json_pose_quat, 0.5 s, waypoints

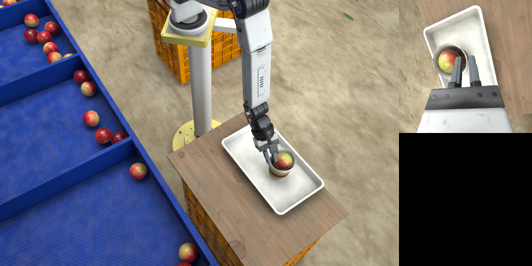R 450 345 143, 40 40 -83, 57 -82 -12, 12. Camera 1019 265 1151, -52 -14 -84, -22 98 -3
{"arm": {"position": [0.450, 0.345, 0.143], "rotation": [0.143, -0.917, -0.268, -0.258], "gripper": 0.012}}

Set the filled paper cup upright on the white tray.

{"arm": {"position": [0.425, 0.319, 0.177], "rotation": [0.147, -0.915, -0.267, -0.264], "gripper": 0.061}}
